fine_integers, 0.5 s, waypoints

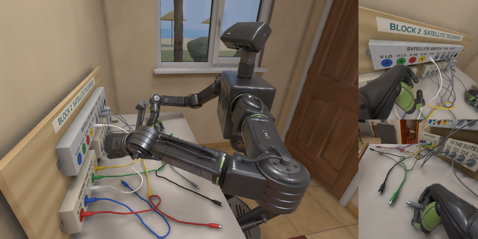R 421 -124 -4, -45 22 -87, 43 90 0, 9, tips 18 29 106, 18 64 108, 6 43 74, -10 40 66, -22 39 60. L 469 298 211, 7 -77 -64, -100 -10 0, 10, tips 17 -29 107, 18 -65 108, 6 -44 74, -10 -40 66, -21 -39 60. Base. Camera 244 809 574, 6 -89 -45, -100 -8 3
42139,-12434,-361,-5752,-25630,-1602,942,1764,2922,10586,1762,6407,10750,617,4321,7426,-959,3991,6595,-2167,3936,5959,46905,29829,21094,17927,-16231,8423,979,1746,-2936,10681,1771,-6464,10791,600,-4366,7405,-962,-3974,6555,-2125,-3888,5961,0,0,0

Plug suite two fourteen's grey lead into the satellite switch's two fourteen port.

42030,-12445,-722,-5766,-25599,-1551,89,1764,3422,10586,1848,5645,10821,581,4355,7368,-962,3985,6593,-2155,3936,5968,46935,29817,21077,17935,-16235,8411,960,1732,-2959,10700,1770,-6427,10798,582,-4376,7397,-964,-3975,6493,-2080,-3896,5923,-2,-6,1
